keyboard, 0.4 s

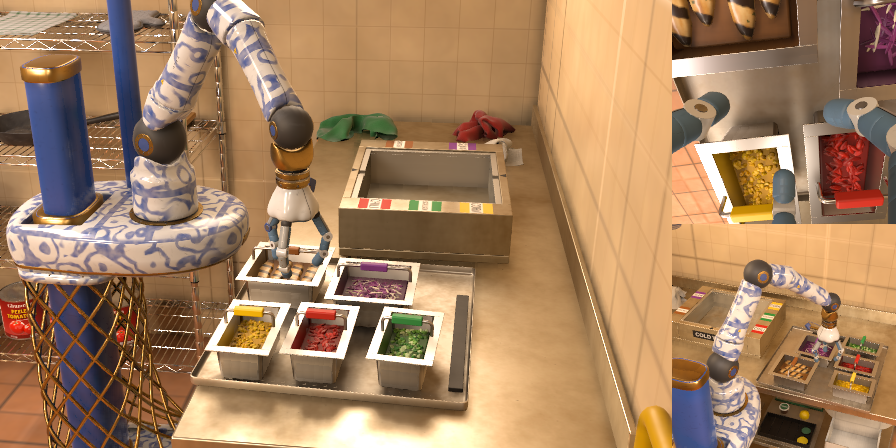R -78 678 1405, 0 100 0, 68 0 -73, 70, tips 0 -50 147, 34 19 147, -35 20 147. Base. Camera 814, 0 40 92, 100 1 0

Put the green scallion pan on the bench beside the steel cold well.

> d85 r1 w10 e21 x20 thumb 0 10 0 index -4 -2 -1 middle 4 -3 -1
